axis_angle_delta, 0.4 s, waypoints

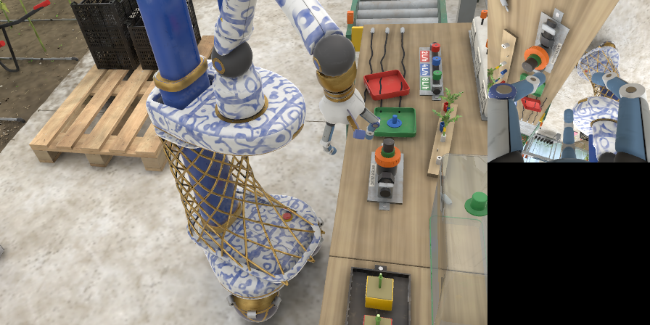R 458 -108 174, -5 27 -96, -94 -34 -4, 81, tips 0 -49 147, 42 24 146, -42 24 147. Base. Camera 841 -833 886, -51 52 -68, 80 58 -15

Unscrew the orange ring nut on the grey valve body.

position: 6.7 7.6 0.8; rotation: -0.55 0.00 -0.83 26.9; gripper: 8.2; thumb: 0.0 0.0 0.0; index: 0.0 0.0 0.0; middle: 0.0 0.0 0.0
base: 0.0 0.0 0.0
